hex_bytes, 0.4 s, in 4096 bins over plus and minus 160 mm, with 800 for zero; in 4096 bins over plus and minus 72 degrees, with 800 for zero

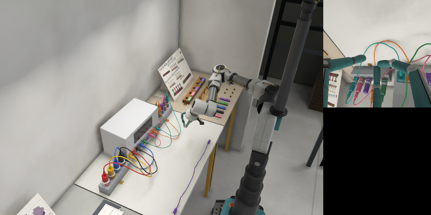R 152 1320 1515, -22 85 48, -94 -5 -34, 19, tips 0 -34 200, 6 4 200, -6 3 200. Base. Camera 2341, 0 62 79, 100 0 0

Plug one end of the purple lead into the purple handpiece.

A193EF84A9337ECA3BE57800800800800800800800800800800800800
